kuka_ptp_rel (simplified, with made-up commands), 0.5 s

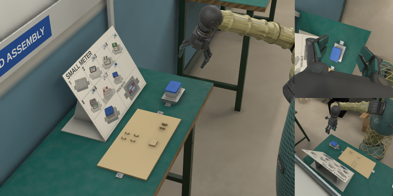R joints 122 114 80 133 74 106 128, 394 -651 967, 22 -29 -93, -88 37 -32, 90. Torso joints 544. Camera 613 988 1936, -1 -81 -58, -100 3 -1

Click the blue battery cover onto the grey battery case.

END
